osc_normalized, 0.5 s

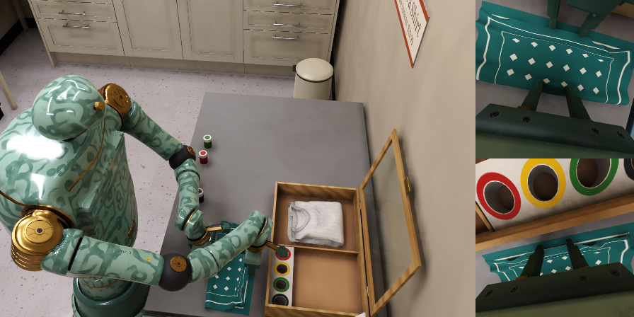R 518 2 20, -6 1 -100, -3 -100 -1, 44. L 399 5 22, 32 -1 -95, -2 -100 0, 46. Base. Camera 579 -725 1261, -10 69 -72, 99 13 -1

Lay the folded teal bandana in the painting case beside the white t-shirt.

[-0.003, -0.001, -0.045, 0.000, 0.000, 0.000, 0.19, 0.006, 0.001, -0.020, 0.000, 0.000, 0.000, 0.17, 0.000, 0.000, 0.000]
